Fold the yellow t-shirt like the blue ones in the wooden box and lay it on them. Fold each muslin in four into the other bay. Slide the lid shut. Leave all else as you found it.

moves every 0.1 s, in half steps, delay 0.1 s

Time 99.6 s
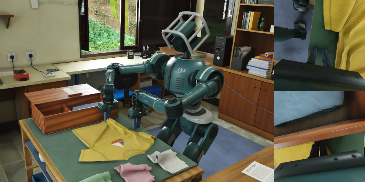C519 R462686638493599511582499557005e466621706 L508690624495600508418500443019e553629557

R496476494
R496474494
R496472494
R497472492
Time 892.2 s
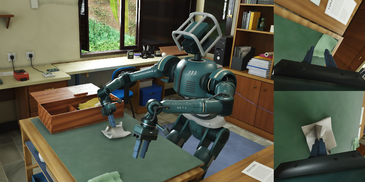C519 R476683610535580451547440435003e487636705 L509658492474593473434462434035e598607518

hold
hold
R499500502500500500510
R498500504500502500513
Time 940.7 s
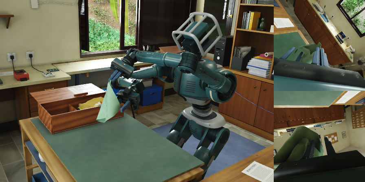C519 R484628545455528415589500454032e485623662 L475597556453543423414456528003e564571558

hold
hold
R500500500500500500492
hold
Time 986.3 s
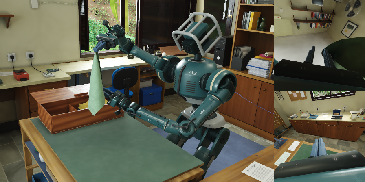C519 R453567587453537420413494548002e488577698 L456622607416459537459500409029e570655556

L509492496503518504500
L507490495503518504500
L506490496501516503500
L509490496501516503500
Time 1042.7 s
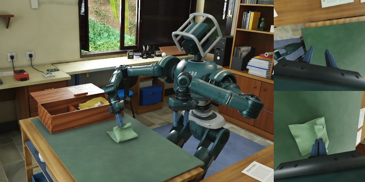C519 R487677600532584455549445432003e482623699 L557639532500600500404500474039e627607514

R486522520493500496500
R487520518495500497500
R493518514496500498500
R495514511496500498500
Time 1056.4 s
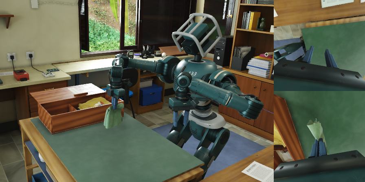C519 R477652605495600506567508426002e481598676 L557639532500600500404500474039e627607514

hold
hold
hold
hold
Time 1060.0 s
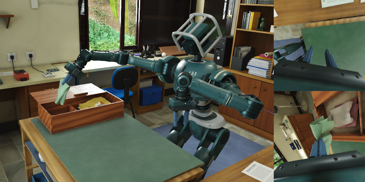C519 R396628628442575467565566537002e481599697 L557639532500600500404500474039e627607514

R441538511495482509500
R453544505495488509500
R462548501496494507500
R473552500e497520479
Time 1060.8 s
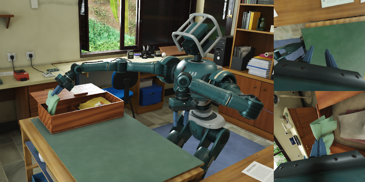C519 R382647629441569458556572540002e480609690 L557639532500600500404500474039e627607514

hold
hold
hold
hold
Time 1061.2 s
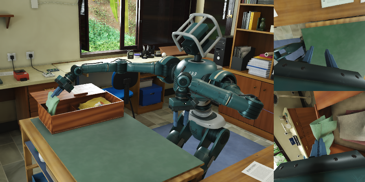C519 R382648629441569458557572540002e480610689 L557639532500600500404500474039e627607514

hold
R501508498
R501516498
R501526498
R501532498
R503534499
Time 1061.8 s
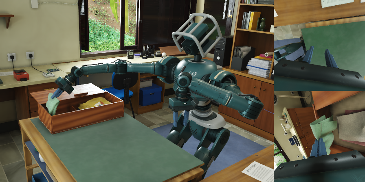C519 R382652629441569459557572540002e480612689 L557639532500600500404500474039e627607514

R506534501
R511532505501500498500
R517530511503500495500
R525528517507500490500
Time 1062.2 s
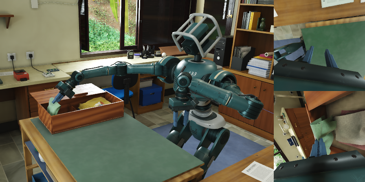C519 R384658629442570459557572540002e480615691 L557639532500600500404500474039e627607514

R531526522511500488500
R534526522513500484500
R532528521515500479500
R529530519517500475500
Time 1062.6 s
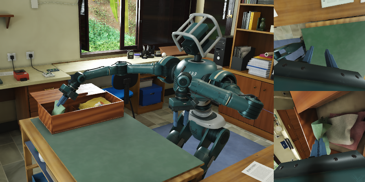C519 R390664634448577464563563545002e480615695 L557639532500600500404500474039e627607514

R527532518518500473500
R523530516520500474500
R520526514522500478500
R515520510520500483500
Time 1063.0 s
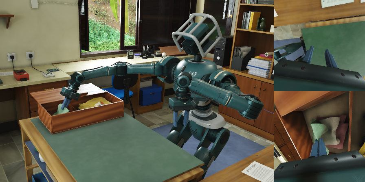C519 R396671638466591477574541553002e480615687 L557639532500600500404500474039e627607514

R510514507514500489500
R504506504507500495500
R502502501
R500500500501502498500
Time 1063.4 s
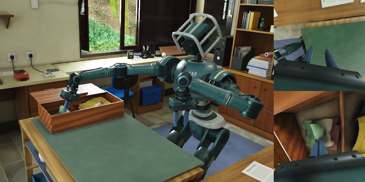C519 R398674639472595485576532556002e480615682 L557639532500600500404500474039e627607514

R500500500
R500500500500500500500
hold
hold
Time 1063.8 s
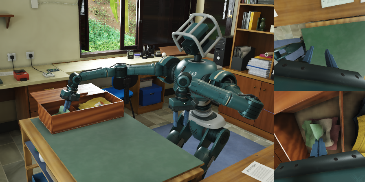C519 R398674639473595485577531556002e480615681 L557639532500600500404500474039e627607514

hold
R496494498496500503500
R494488495492500507500e502488528
R490478493487500513500
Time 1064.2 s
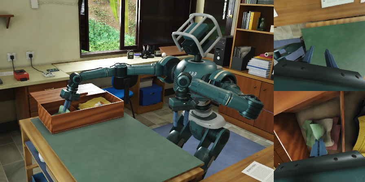C519 R397673639470594482576535555002e480614684 L557639532500600500404500474039e627608514

R488472489483498516500
R484468487482498518500
R480466486482500518500
R480464486484500519500
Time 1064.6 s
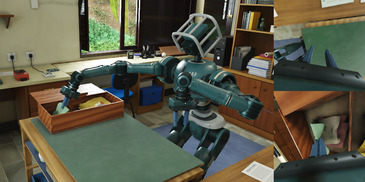C519 R395667636460587472571549551002e480613691 L557639532500600500404500474039e627608514

R478466487486500520500
R478466487486500520500
R479468485488498519500
R479470485490498515500
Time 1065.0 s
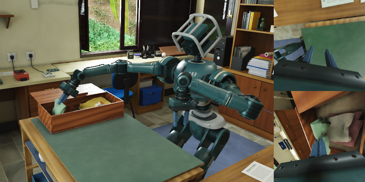C519 R390660633448577463563563544002e480612695 L557639532500600500404500474039e627608514

R477470484491500513500
R476470486492500512500
R476472486493500510500
R479476485494500508500
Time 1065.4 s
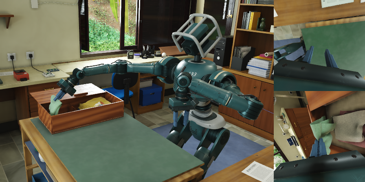C519 R385653630442570458557572541002e480612694 L557639532500600500404500474039e627608514

R482480487496500507500
R485484490497500505500
R488488494
R495494497
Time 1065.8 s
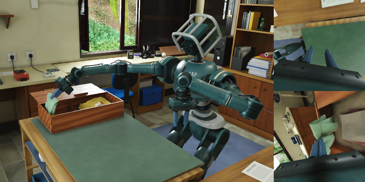C519 R381649627439566456554575538002e480612688 L557639532500600500404500474039e627608514

R498498499499502502500
hold
hold
hold
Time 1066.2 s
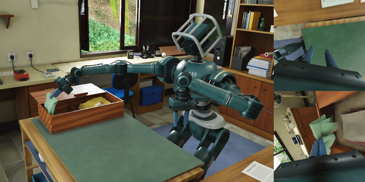C519 R381649627438565457554576538002e480612688 L557639532500600500404500474039e627608514

hold
hold
hold
hold
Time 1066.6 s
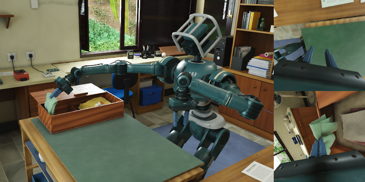C519 R381649627438565457554576538002e480612688 L557639532500600500404500474039e627608514

hold
hold
hold
R500504500496498498500
R500508500496498496500
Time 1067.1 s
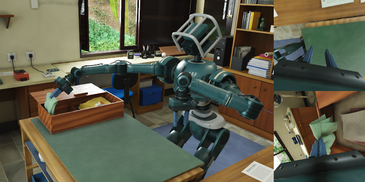C519 R381649627438565456554576537002e480612688 L557639532500600500404500474039e627608514

R499516502492500494500
R501520503490500493500
R500524504490500493500
R501524503490500493500
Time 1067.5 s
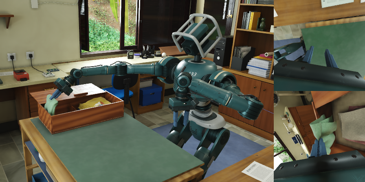C519 R381652628442565452557575533002e480615688 L557639532500600500404500474039e627608514

R503526504492500494500
R504526504
R506526505497500496500
R509524505500500496500
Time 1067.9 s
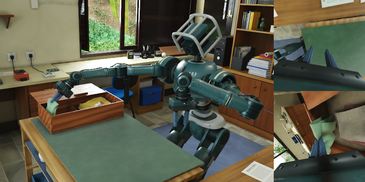C519 R381658629444565449560574530002e480618688 L557639532500600500404500474039e627608514

R510526507504498493500
R510526507505498494500
R510522507505498494500
R511518510505500494500e500494504
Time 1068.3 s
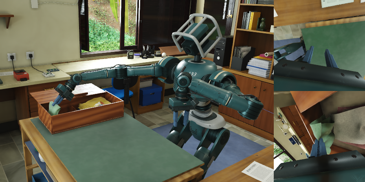C519 R384663630448569450563571532002e480620689 L557639532500600500404500474039e627608514

R510514507504500496500
R507510504504500497500
R504508502
hold
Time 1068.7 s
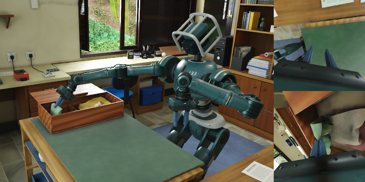C519 R385666631450572452565568534002e480619689 L557639532500600500404500474039e627607514

hold
R504502502503498499500
R507504504504498497500
R512506508506500496500
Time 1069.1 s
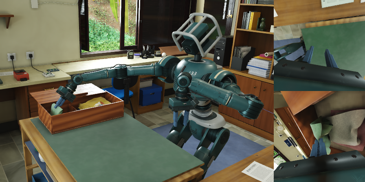C519 R386667632451573453566567536002e480619690 L557639532500600500404500474039e627607514

R515508510509500496500
R519512512512498495500
R522514513513498491500
R523514516517498488500
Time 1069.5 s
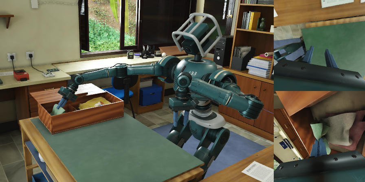C519 R390669634455579459568560541002e480618693 L557639532500600500404500474039e627607514

R523514516521498486500
R524516514524498483500
R524518514527498482500
R522516513524500483500
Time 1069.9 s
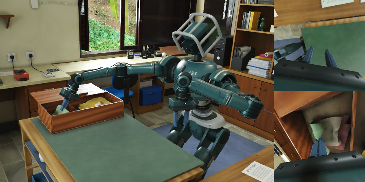C519 R395672637464588471573547550002e480616690 L557639532500600500404500474039e627607514

R519514512522502484500
R513512509517500488500
R511508505513500491500
R507504504509500496500
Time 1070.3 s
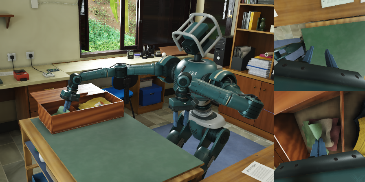C519 R398675640474595485577530556002e480615681 L557639532500600500404500474039e627607514

hold
hold
hold
hold
R501506503
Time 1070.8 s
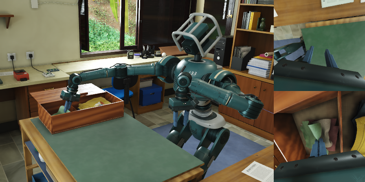C519 R399675640474596486577529557002e480615680 L557639532500600500404500474039e627607514

R503510504498502499527
R508512506500502496500
R512508508503500495500
R511494505502500496500
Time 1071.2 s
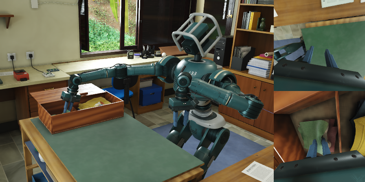C519 R400677641476596487578527556026e480616682 L557639532500600500404500474039e627607514

R508478506
R505470503
R504470502499500502500
R504472497
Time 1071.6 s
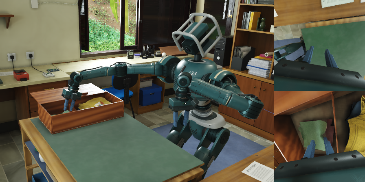C519 R402672642476596487578527556029e480613686 L557639532500600500404500474039e627607514

R504472500499500502500e499480515 Le500502500
R505474498e500482518
R504474500496500503500e500484518
R505474498
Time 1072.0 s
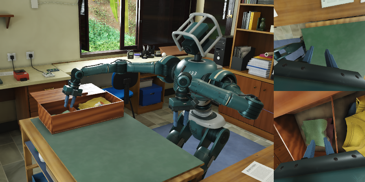C519 R403667641475596486578528556029e480610688 L557639532500600500404500474039e627607514

R507472499496500503500
R508472497495500502500
R508474497495500502500
R509476496495500502500
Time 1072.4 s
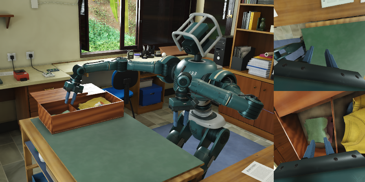C519 R404661641473595483578532555029e480608693 L557639532500600500404500474039e627608514

R508478497495500502500
R505482498
R503488499497500501500
hold
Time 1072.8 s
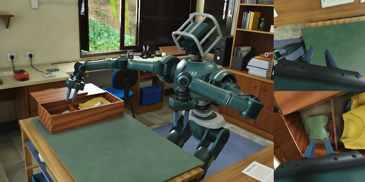C519 R405656641472594480577534554029e481606697 L557639532500600500404500474039e627608514

R501498498
hold
hold
R504492504501506498500
R508484511502512496503
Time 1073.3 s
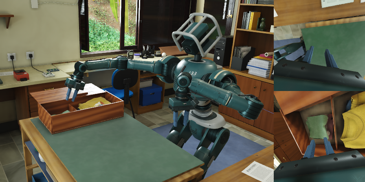C519 R406656641472594480577534553029e481606697 L557639532500600500404500474039e627608514

R512474517501520494500
R513468522500526491503
R513466527501530489500
R514472530501534489500
